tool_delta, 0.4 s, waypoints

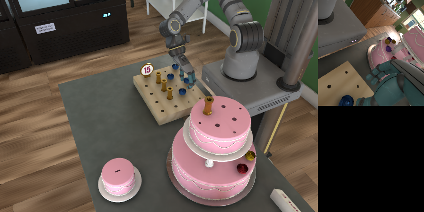R 95 694 829, -1 100 0, 50 1 -86, 38, tips 12 14 105, 20 65 106, 5 65 105. Base. Camera 1571, -1 70 71, 100 2 0

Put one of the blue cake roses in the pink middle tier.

R501480528500500506501t500499500i500500500m500500500 B500499500
